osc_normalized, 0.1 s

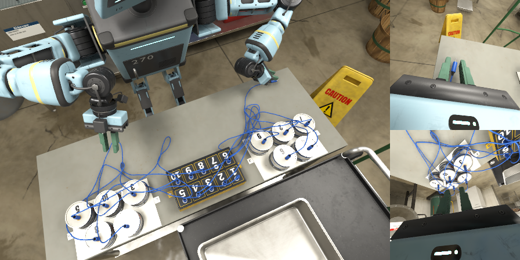R 491 -247 242, 51 -27 -82, 48 88 1, 22. L 320 503 47, 5 82 -57, 100 -6 0, 22. Base. Camera 825 -92 876, -41 15 -90, 37 93 -1

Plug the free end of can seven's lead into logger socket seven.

[0.000, 0.000, 0.000, 0.000, 0.000, 0.000, 0.61, 0.005, 0.004, -0.030, 0.000, 0.001, -0.048, 0.61, 0.000, 0.000, 0.000]
